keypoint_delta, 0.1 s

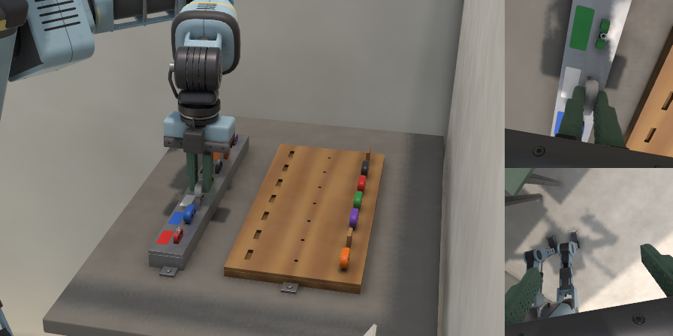R -592 388 813, 0 100 0, -72 0 -70, 110. L -81 655 1277, 0 100 1, 98 0 -21, 12. Base. Camera 720, 1 44 90, 100 -1 0

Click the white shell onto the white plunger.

R500500500 L499509500489501502513501497
